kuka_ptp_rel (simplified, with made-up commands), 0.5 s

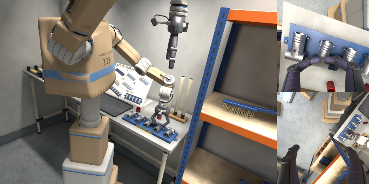R joints 149 12 -120 87 -84 57 61, 364 -189 541, 0 0 -100, 0 100 0, 126, tips 0 -74 146, 0 74 147. L joints 49 2 -52 43 -74 -50 96, 411 135 47, 0 0 -100, -98 21 0, 8, tips 0 12 130, 0 -12 131. Torso joints 699. Base. Camera 288 -831 670, -4 92 -39, 99 8 10

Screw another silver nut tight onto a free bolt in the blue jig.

L: PTP_REL {A1 4.75, A2 1.30, A3 -14.24, A4 1.55, A5 0.48, A6 12.24, A7 -48.63}
L: GRIP(0.0)
L: SET_thumb({thumb_x 0.0, thumb_y -2.5, thumb_z -2.6})
L: SET_index({index_x 0.0, index_y 4.9, index_z -3.6})
